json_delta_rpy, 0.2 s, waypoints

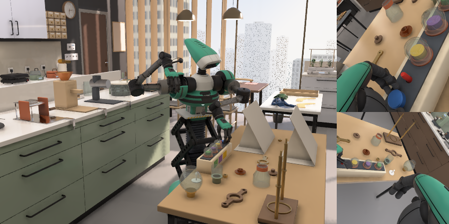R 364 -377 1177, -1 0 -100, 100 -1 -1, 64, tips 15 7 124, 24 86 126, 7 86 125, -10 41 66, -22 39 59. L 559 -140 874, 1 1 -100, -99 -12 -1, 31, tips 15 -22 124, 24 -68 126, 4 -69 126, -10 -43 56, -22 -42 51. Base. Camera 2150 -1234 1470, -89 41 -21, 42 91 0

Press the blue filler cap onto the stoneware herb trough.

{"right": {"position": {"x": 0.1, "y": 0.2, "z": 0.0}, "thumb": {"thumb_x": 0.0, "thumb_y": -0.3, "thumb_z": 0.0}, "index": {"index_x": 0.0, "index_y": 0.7, "index_z": 0.0}, "middle": {"middle_x": 0.0, "middle_y": -0.1, "middle_z": 0.0}, "ring": {"ring_x": 0.0, "ring_y": 0.1, "ring_z": 0.1}, "little": {"little_x": 0.5, "little_y": 0.5, "little_z": -0.4}}, "left": {"position": {"x": 0.1, "y": 0.0, "z": -0.4}, "grip": 0.53, "thumb": {"thumb_x": 0.0, "thumb_y": 12.0, "thumb_z": 0.0}, "index": {"index_x": 0.0, "index_y": -11.0, "index_z": 0.0}, "middle": {"middle_x": 1.0, "middle_y": -12.0, "middle_z": 0.0}, "ring": {"ring_x": 0.0, "ring_y": 3.0, "ring_z": 4.0}, "little": {"little_x": 0.0, "little_y": 1.0, "little_z": 3.0}}}
